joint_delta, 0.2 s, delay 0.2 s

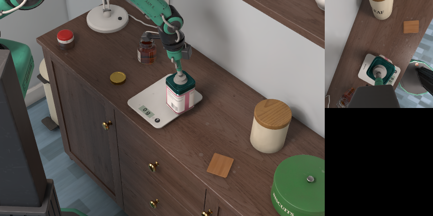R joints 62 59 17 67 1 26 43, 319 -492 153, 9 -16 -98, -95 27 -13, 0. Torso joints 930. Camera -922 -488 1383, 67 3 -74, 5 -100 0

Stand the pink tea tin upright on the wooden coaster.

R607537480450505529470500
